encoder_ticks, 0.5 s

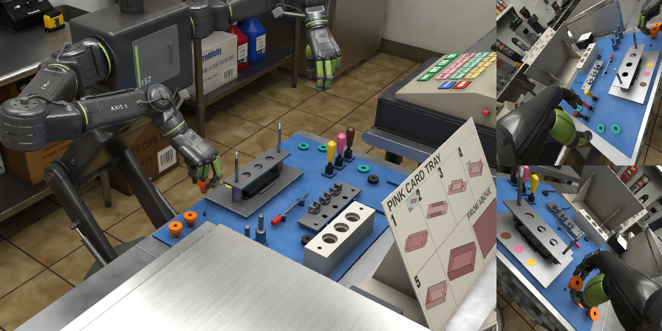R joints 99 58 -105 140 51 -69 77, 385 -154 102, 1 0 -100, 97 25 1, 23, tips 15 27 124, 24 66 125, 6 65 125, -10 41 57, -21 40 52. L joints 92 74 -72 118 93 -70 11, 433 258 220, 0 -1 -100, -82 58 0, 55, tips 15 -12 125, 24 -82 125, 6 -82 125, -10 -40 66, -21 -39 60. Torso joints 380. Base. Camera 1179 -1021 908, -51 67 -55, 79 61 0
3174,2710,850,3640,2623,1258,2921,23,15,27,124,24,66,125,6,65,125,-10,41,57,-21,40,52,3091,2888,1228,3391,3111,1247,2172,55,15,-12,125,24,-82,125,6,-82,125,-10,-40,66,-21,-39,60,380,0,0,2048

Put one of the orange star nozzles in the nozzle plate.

3257,2471,944,3627,2764,1114,3110,9,17,38,122,23,58,123,6,61,123,-11,42,56,-21,41,51,3091,2887,1228,3391,3112,1247,2173,55,15,-13,125,24,-81,125,7,-82,125,-10,-40,66,-21,-39,59,380,0,0,2048
